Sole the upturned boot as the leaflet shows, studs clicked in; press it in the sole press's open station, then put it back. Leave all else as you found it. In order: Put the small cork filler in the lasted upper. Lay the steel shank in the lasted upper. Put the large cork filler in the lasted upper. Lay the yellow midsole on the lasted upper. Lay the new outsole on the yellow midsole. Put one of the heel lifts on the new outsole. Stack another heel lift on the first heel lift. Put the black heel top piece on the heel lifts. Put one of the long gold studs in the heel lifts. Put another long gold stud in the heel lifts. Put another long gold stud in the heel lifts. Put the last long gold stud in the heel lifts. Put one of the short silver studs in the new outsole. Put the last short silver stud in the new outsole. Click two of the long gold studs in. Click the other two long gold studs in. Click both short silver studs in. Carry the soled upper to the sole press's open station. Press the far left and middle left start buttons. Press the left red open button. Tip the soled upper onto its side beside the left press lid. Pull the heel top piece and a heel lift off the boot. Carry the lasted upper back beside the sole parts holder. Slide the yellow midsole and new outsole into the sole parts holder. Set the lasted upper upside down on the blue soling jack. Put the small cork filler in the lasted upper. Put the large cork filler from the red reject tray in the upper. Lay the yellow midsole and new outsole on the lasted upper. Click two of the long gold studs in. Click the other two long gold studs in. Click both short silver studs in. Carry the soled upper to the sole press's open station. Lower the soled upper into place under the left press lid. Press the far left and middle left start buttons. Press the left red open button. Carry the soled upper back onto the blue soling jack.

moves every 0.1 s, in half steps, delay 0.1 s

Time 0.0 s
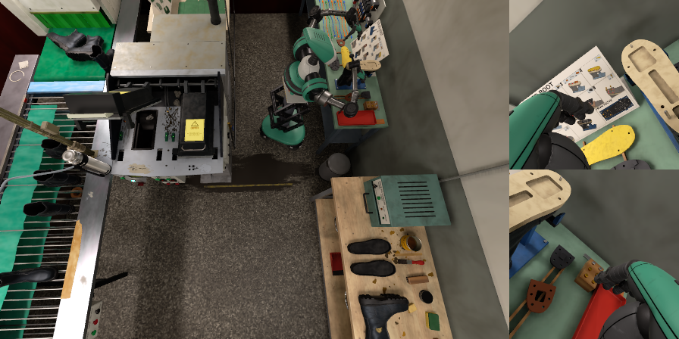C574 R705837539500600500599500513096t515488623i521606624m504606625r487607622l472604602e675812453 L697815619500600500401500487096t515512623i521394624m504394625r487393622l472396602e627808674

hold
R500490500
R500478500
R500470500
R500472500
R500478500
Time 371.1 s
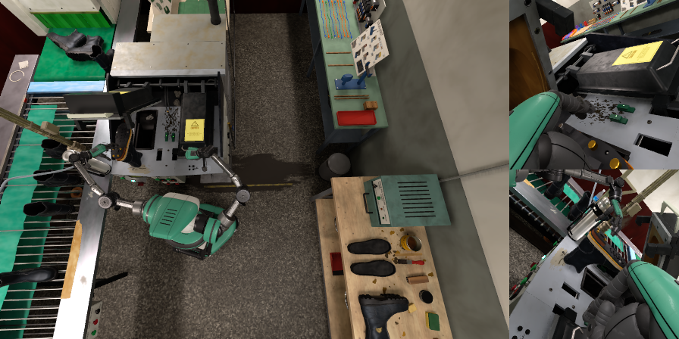C574 R399811355477596514403477499000t521544580i517548625m507544574r490540566l478538560e485809299 L253836371529595514439529426096t515512623i523395624m506393626r490460566l479461559e266830288

L516498491515526523500
L517498490516526524500
L517498490517528522500
L517498490515528521500
L516498491515528521500
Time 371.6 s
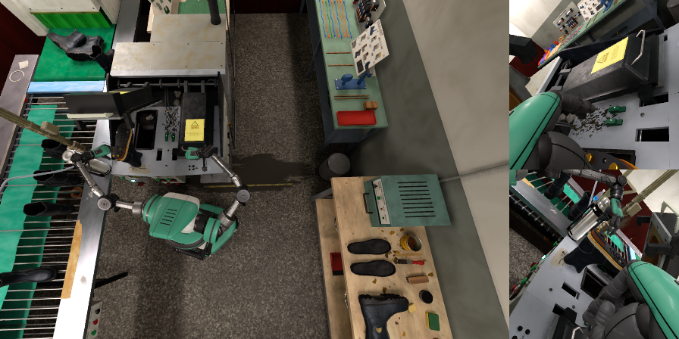C574 R399811355477596514403477499000t521544580i518548625m507544574r490540566l478538560e485809299 L256836369513596523418524447096t515512623i523395624m506393626r490460566l479461559e266830285

L516498491515526521500
L518498492515526521500
L517498490515526523500
L517500490515528523500
L514500491515526521500
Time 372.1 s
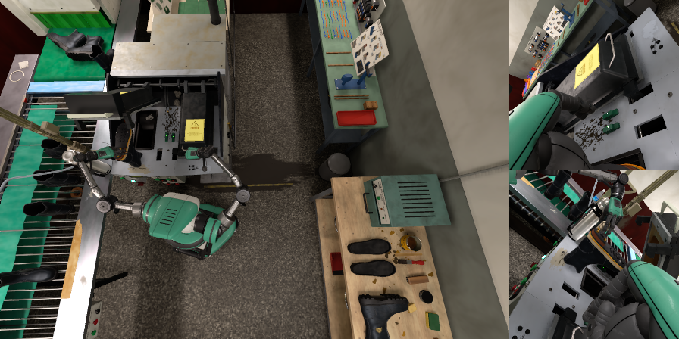C574 R399811355477596514403477499000t521544580i518548625m507544574r490540566l478538560e485809299 L260836368500594534405511471096t515512623i523395624m506393626r490460566l479461559e265829282

L512500492512522518500
L509498493510516513500
L506498496506510507500
hold
L500500500
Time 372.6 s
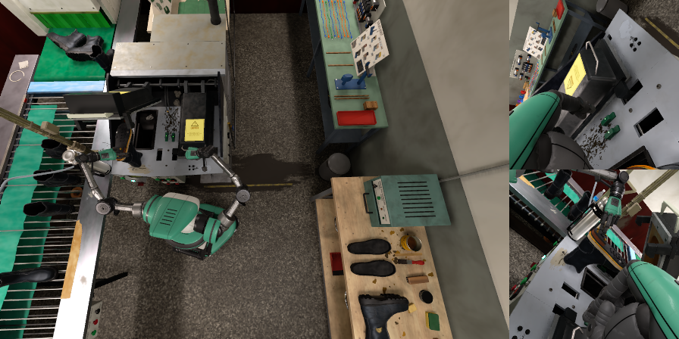C574 R399811355477596514403477499000t521544580i518548625m507544574r490540566l478538560e485809299 L263836366495590543401501486096t515512623i523395624m506393626r490460566l479461559e265829279

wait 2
Lr500501501
Li499500500r500504511l500501504
Li498500500m499500500r498489540l501500526
Lm498500500r497453554l497476546
Lr497435541l492441539
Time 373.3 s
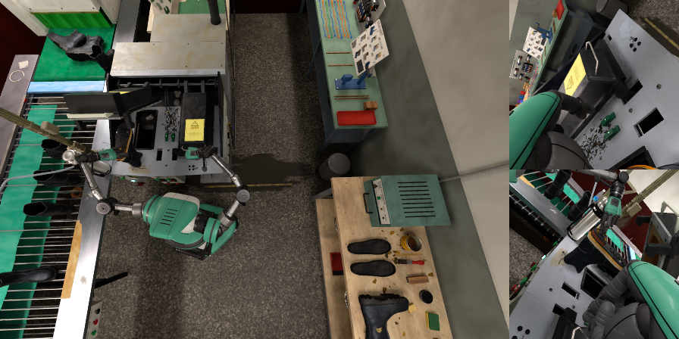C574 R399811355477596514403477499000t521544580i518548625m507544574r490540566l478538560e485809299 L263836367495590542401501486096t515512623i522395624m506393626r489459594l480464576e265829279

Lr500452516l492438516
Lr501477499l496462498
Lr500489498l500487495
Ll501496498 B500502500
Ll501497498 B502509496
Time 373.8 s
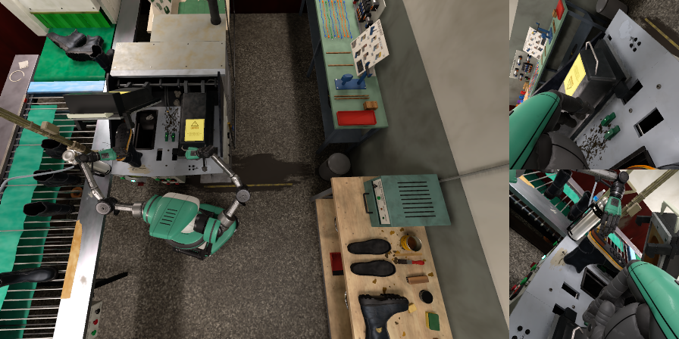C574 R399811355477596514403477499000t521544580i517548625m507544574r490540566l478538560e485809299 L263836367495590542401501486096t515512623i522395624m504393626r488396622l472399604e265829279

Ll500499499 B505522488
Ll500499500 B508537480
B510547476
B512551474
Ll500499499 B511546476
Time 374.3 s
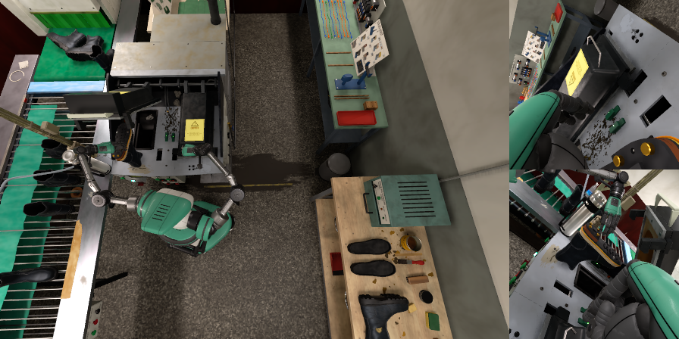C574 R391811362478596515403477504000t521544580i518548625m507544574r490540566l478538560e476809300 L256836381497590543400501492096t515512623i522395624m504393626r487394622l472397603e255829291

B508536481
B504520489
hold
hold
hold
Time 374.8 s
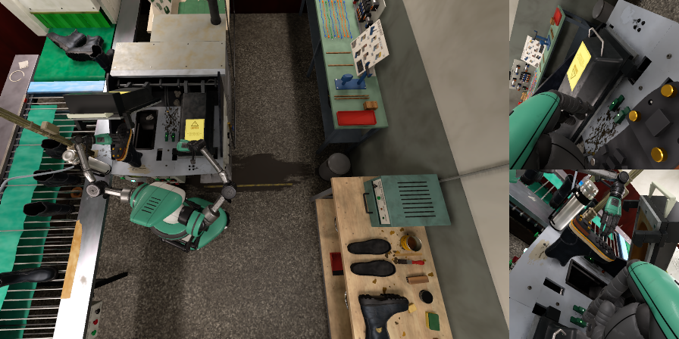C574 R384811369479596516403477509000t521544580i518548625m507544574r490540566l478538560e465809303 L250836394500591543400501496096t515512623i522395624m504393626r487394622l473399604e244829306

hold
hold
hold
hold
L495514507496500500500
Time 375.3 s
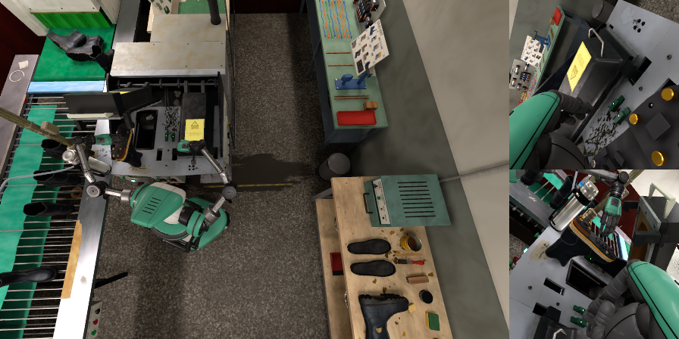C574 R385811368479596516403477509000t521544580i518548625m507544574r490540566l478538560e465809303 L250836394499590543400501496096t515512623i522395624m504393626r487394622l473399604e244829306

L484534517489500500500
L480548524487502501500
L480548522489500500500
L489544513494500500500
L494540504497500501500
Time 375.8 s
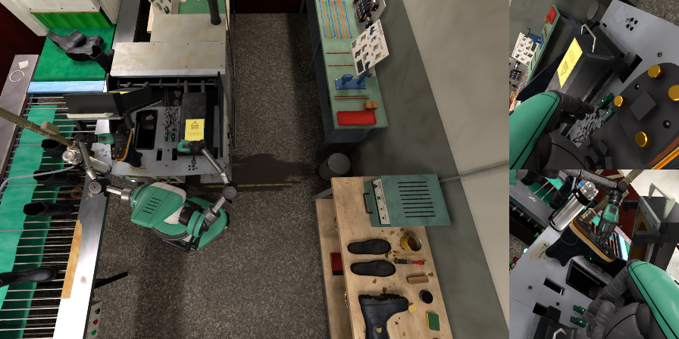C574 R385811368479596516403477509000t521544580i518548625m507544574r490540566l478538560e465809303 L247845398500594535400501496096t515512623i522395624m504393626r487394622l473399604e245830311

L498540499
L500540500
L500540500
L500538500
L498524499
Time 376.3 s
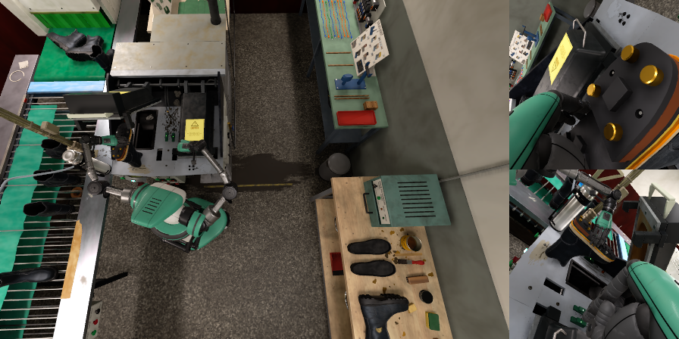C574 R385811368479596516403477509000t521544580i518548625m507544574r490540566l478538560e465809303 L247856398500594535400501497096t515512623i521393624m504393626r487394622l473398604e245830309

Li500502501
L498502499
Li500502501
Li500503501
L498500499
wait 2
L501498498496500500500
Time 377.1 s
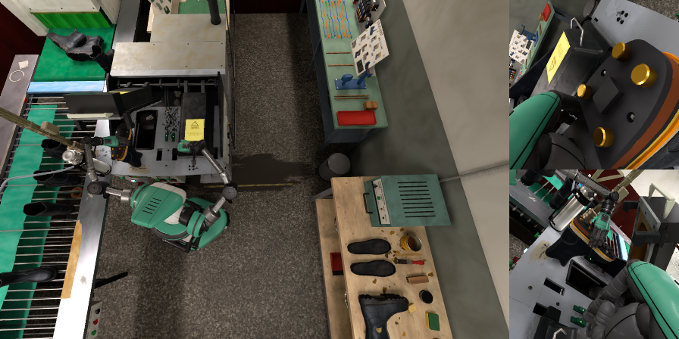C574 R385811368479596516403477509000t521544580i517548625m507544574r490540566l478538560e465809303 L247858398500594535400501497096t515512623i521394624m504393626r487394622l473398604e244830308

L501498498489500500500
L503498499485500500500i501502501
L503498497485500500500
L501496496486500499500
L501496496486500499500
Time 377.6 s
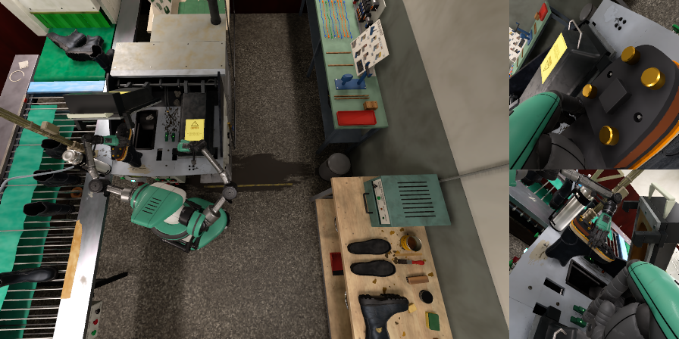C574 R385811368479596516403477509000t521544580i517548625m507544574r490540566l478538560e465809303 L247858397499597525400500496096t515512623i521394624m504393626r487394622l473398603e245831312

L501496496486500499500
L503496497486500499500i500501500
hold
L501500498496500500500
Li500498499
